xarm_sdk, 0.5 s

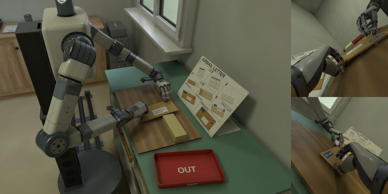R 359 -121 47, 50 28 -82, 72 40 57, 19, tips 15 30 124, 24 64 125, 7 64 126, -10 40 66, -21 39 60. L 533 -34 44, 6 -72 -69, 7 69 -72, 19, tips 15 -30 124, 23 -64 125, 6 -64 126, -10 -40 66, -21 -39 60. Base. Camera 58 -1005 854, 27 76 -60, 95 -32 2
right.set_servo_cartesian([359.1, -121.3, 47.3, 145.1, -0.1, 118.9])
right.set_gripper_position(169)
right.move_thumb(14.9, 29.5, 124.2)
right.move_index(24.0, 63.6, 125.5)
right.move_middle(6.7, 63.6, 125.7)
right.move_ring(-9.9, 40.2, 66.1)
right.move_little(-21.2, 39.2, 59.6)
left.set_servo_cartesian([533.0, -34.2, 44.3, -133.9, 5.3, 179.4])
left.set_gripper_position(167)
left.move_thumb(14.7, -29.9, 123.9)
left.move_index(23.4, -63.8, 125.2)
left.move_middle(6.2, -63.7, 125.5)
left.move_ring(-9.8, -40.2, 65.9)
left.move_little(-21.4, -39.3, 59.6)
base.move(0.0, 0.0, 0.0)

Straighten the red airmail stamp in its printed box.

right.set_servo_cartesian([359.1, -121.4, 47.2, 145.1, -0.1, 118.9])
right.set_gripper_position(175)
right.move_thumb(14.6, 29.5, 124.3)
right.move_middle(6.7, 63.7, 125.6)
right.move_ring(-10.0, 40.3, 66.1)
right.move_little(-20.9, 39.1, 59.6)
left.set_servo_cartesian([532.5, -31.3, 49.1, -133.9, 5.3, 179.4])
left.set_gripper_position(28)
left.move_thumb(14.8, -35.8, 123.9)
left.move_index(23.4, -54.3, 125.3)
left.move_middle(6.1, -54.1, 125.0)
left.move_ring(-9.8, -39.9, 65.8)
left.move_little(-21.2, -38.8, 59.4)
base.move(0.0, -0.1, 0.0)
